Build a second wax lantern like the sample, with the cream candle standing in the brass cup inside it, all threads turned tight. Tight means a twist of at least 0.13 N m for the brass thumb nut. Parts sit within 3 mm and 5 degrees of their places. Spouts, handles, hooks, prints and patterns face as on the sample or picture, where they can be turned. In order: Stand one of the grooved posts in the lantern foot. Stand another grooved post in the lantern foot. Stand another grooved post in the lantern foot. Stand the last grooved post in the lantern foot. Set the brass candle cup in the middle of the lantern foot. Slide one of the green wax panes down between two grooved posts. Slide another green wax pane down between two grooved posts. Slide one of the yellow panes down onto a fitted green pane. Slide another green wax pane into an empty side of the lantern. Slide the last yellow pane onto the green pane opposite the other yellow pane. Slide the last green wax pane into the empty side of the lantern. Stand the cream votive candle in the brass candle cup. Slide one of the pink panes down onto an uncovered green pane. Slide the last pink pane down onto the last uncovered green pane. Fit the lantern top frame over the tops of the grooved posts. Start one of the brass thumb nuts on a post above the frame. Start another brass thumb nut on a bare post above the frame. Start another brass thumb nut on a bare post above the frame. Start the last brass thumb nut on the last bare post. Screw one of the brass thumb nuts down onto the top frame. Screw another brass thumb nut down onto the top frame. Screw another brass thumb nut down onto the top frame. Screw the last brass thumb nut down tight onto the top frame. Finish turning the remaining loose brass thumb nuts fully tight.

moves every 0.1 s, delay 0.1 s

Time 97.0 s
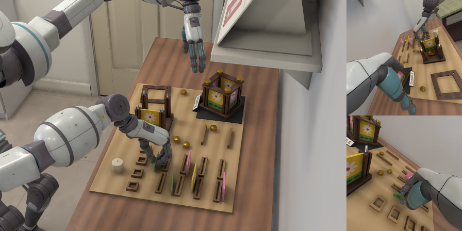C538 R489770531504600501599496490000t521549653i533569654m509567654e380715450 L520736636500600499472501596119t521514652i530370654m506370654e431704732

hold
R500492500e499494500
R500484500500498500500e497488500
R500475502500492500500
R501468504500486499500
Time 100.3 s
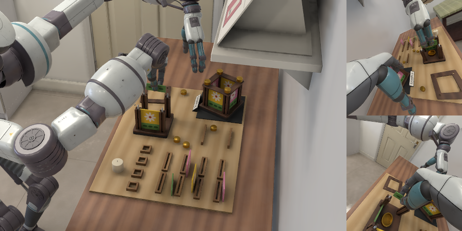C538 R487739594499600505522495598000t521549653i533569654m509567654e413719486 L520736636500600499472501596119t521514652i530370654m506370654e431705732

R503510498503494507500e506510509
R502508500501498504500
R500505500
R499505500
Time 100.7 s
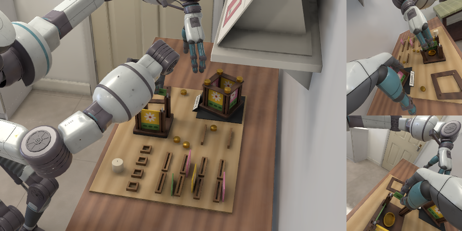C538 R488742593490599508515493599000t521549653i533569654m509567654e415723489 L521736635500600499472501596119t521514652i530370654m506370654e431704732

R501504500
R502503499
R502502499
R501502500
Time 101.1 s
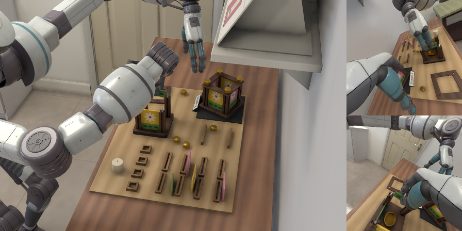C538 R488744593489599508515494599000t521549653i533569654m509567654e416724489 L520736635500600499472501596119t521514652i530370654m506370654e431704732

R500504500500500499500
R499505500499500497500
R498506500499500495500
R496505501499500493500
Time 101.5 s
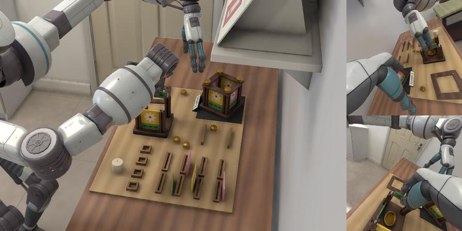C538 R488745593491599507515494599000t521549653i533569654m509567654e415725489 L520736636500600499472501596119t521514652i530370654m506370654e431704732

hold
hold
hold
R500510500
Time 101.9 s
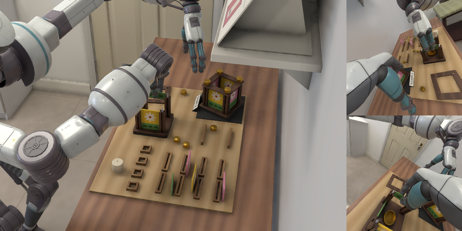C538 R487747593497600506514494599000t521549653i533569654m509567654e414725486 L520736635500600499472501596119t521514652i530370654m506370654e431704732

R500520500e499509497
R500526500e499511497
R500526500
R500527500
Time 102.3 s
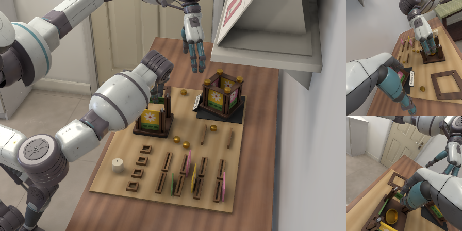C538 R487754593497600506514494599000t521549653i533569654m509567654e414728485 L520736635500600499472501596119t521514652i530370654m506370654e431704732

R500527500
R500520500
R500513500t500512496i499493497m500494497
R500505500t500504499i499498499m500498499
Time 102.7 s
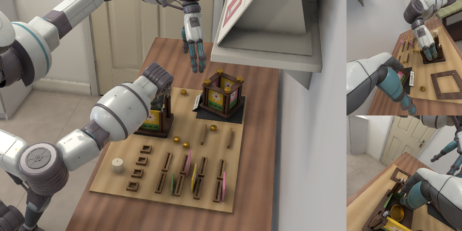C538 R487764593497600507514494599000t521549653i533569654m509567654e413735485 L520736636500600499472501596119t521514652i530370654m506370654e431704732

Rt500499500i500501500m500501500
hold
Ri500501500m500501500
Rt500499500i500501500m500501500
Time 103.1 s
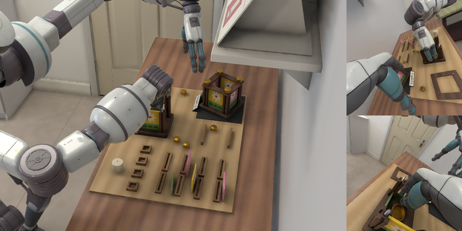C538 R487766593497600506514494599002t521547653i534570654m509568655e413736484 L520736636500600499472501596119t521514652i530370654m506370654e431704732

Rt500497500i500503500m500503500
Rt500495500i500504500m499505500
Ri500503500m500503500
Rt500495500i500501500
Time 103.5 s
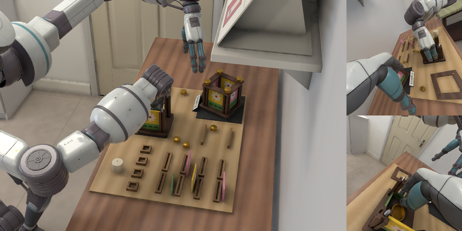C538 R487766593497600506514494599006t521546653i534573654m509572655e413736485 L520736636500600499472501596119t521514652i530370654m506370654e431704732

hold
R500499500t500495501i500499500
R500498501
R500498500t500495501
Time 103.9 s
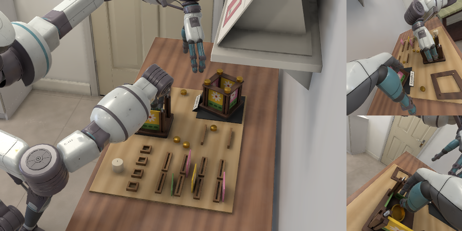C538 R487765593497600506514494599009t521543652i534573654m509573655e413736485 L520736636500600499472501596119t521514652i530370654m506370654e431704732

R500499500
hold
Rt500498501
R500499499e500495499
R500490499
